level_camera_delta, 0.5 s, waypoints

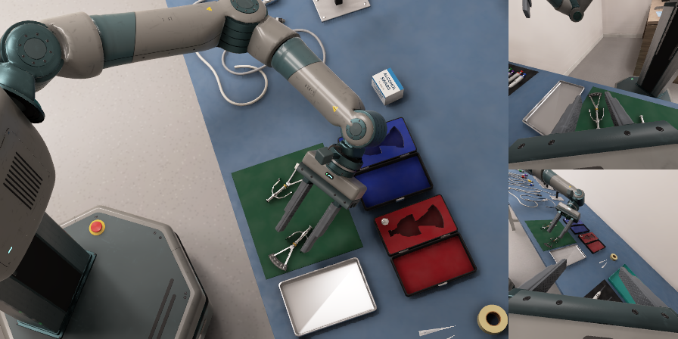R -62 1299 159, 55 54 63, 83 -29 -48, 128. L -75 1473 478, -55 57 -61, -74 1 68, 56. Camera 2335, -10 92 39, 99 11 0

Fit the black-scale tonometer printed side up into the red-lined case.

R500500500500500500500 L499539501501502501500
